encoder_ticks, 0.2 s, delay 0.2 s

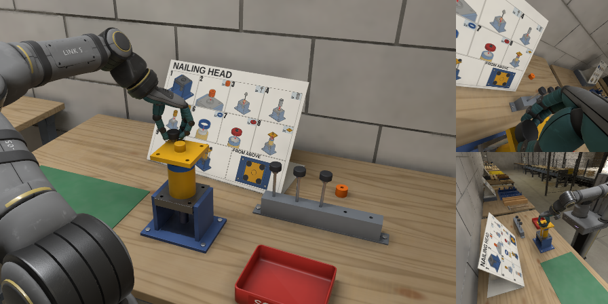R joints -77 58 -79 84 25 63 62, 528 145 219, 0 -1 -100, 57 -82 1, 19, tips 7 23 104, 21 54 105, 6 56 105. Torso joints 568. Base. Camera -174 -268 605, 82 33 -47, 38 -92 0
1177,2711,1146,3008,2328,2766,2753,19,7,23,104,21,54,105,6,56,105,568,0,0,2048

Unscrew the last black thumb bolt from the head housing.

1208,2378,1314,3240,2321,2370,2133,4,12,42,98,19,45,102,5,47,102,568,0,0,2048
